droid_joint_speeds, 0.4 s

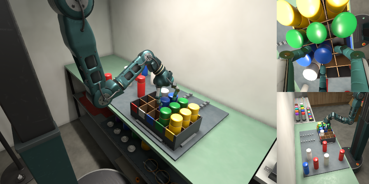R joints 1 1 120 -31 -82 -143, 440 -81 177, 11 -11 -99, -70 70 -16, 73, tips 0 -45 152, 39 22 152, -39 23 152. Torso joints 755. Base. Camera -94 -522 632, 54 66 -52, 78 -63 0

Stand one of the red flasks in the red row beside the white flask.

[-0.48, 0.32, 0.02, -0.10, -0.49, -0.01, 0.49, 0.000, -0.002, 0.000, 0.000, 0.000, 0.000, 0.000, 0.000, 0.000, 0.000, 0.000, 0.000, 0.000]
